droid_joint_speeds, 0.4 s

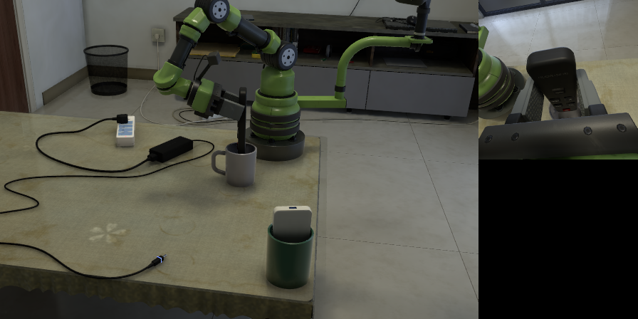R joints 57 52 96 -104 -118 60, 205 -125 656, 10 94 -33, 99 -10 0, 45. Camera 1408 -227 1077, -90 8 -42, 8 100 3

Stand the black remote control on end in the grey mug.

[0.00, 0.41, -0.15, -0.16, 0.31, -0.31, 0.58]
